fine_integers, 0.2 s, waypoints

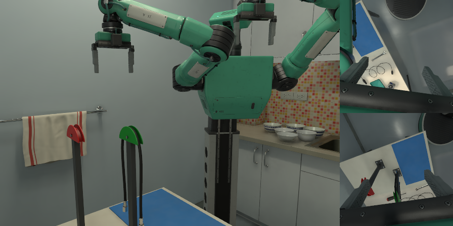R 400 -532 518, 0 0 -100, -43 90 0, 110. L 421 -51 611, 0 0 -100, 0 100 0, 110. Camera 1281 -402 499, -99 7 -15, 7 100 0
39974,-53248,51788,6965,-30588,-36,11000,42149,-5139,61117,29,-31395,-18,11000

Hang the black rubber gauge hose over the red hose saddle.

39929,-53234,51872,13539,-28288,-38,11000,42151,-5149,61117,26,-31404,-5,11000
